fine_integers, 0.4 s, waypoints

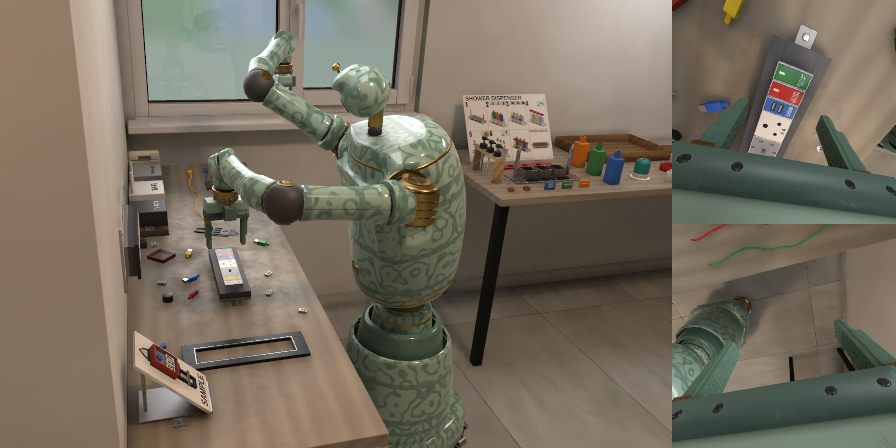R 254 -570 296, 0 0 -100, 0 -100 0, 110. L 519 -30 77, 2 -1 -100, -99 -12 -1, 79. Base. Camera 714 1463 789, -29 -87 -40, -95 29 5
25414,-57015,29556,-31404,-2,19,11000,51882,-2953,7694,-23526,20757,-275,7926,0,0,0

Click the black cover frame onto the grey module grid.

25417,-56978,29561,-31415,-1,10,11000,51116,11168,7828,-28041,14104,-103,10351,-2,2,0
